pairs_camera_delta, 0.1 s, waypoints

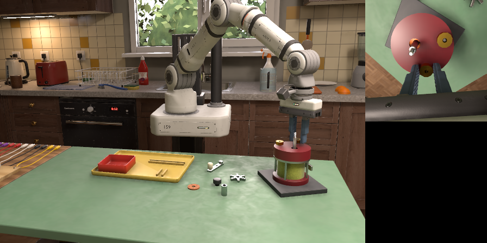R 345 49 1030, 2 97 25, -68 -17 71, 24. Base. Camera 438, -2 -97 -24

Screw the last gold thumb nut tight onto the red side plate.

position x=+0 y=+0 z=+0 rotation rx=+0.0 ry=-1.2 rz=-0.3 grip=-24 | base forward=+0 left=+0 turn_left=+0.0
